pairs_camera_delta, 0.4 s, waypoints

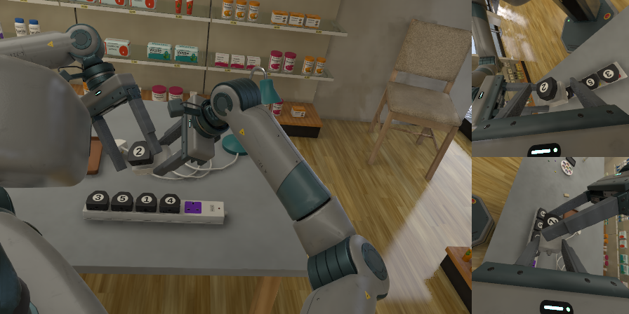R -165 1 816, -64 39 66, -7 -89 46, 54. L -212 0 792, 40 91 7, -80 32 50, 102. Camera 691, 13 -80 -59

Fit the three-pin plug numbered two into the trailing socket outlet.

R: position x=+2 y=+3 z=+4 rotation rx=-12.5 ry=-9.8 rz=+12.0 grip=-10 | L: position x=+9 y=-4 z=+10 rotation rx=+4.0 ry=+6.5 rz=-17.0
